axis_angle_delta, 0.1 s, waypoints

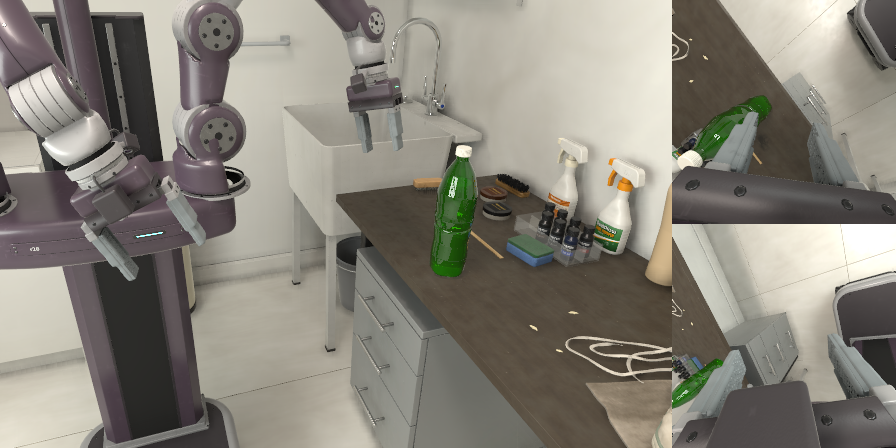R 298 91 1024, 9 43 -90, -14 -89 -44, 94. L 56 523 1059, 19 16 -97, -73 -63 -24, 56. Camera 922 102 1368, -83 31 -45, 34 94 3

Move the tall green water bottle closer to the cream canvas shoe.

right position: 0.9 2.0 -0.9; rotation: -0.29 -0.56 0.78 30.2
left position: 0.8 3.0 0.8; rotation: 0.20 0.23 -0.95 36.6
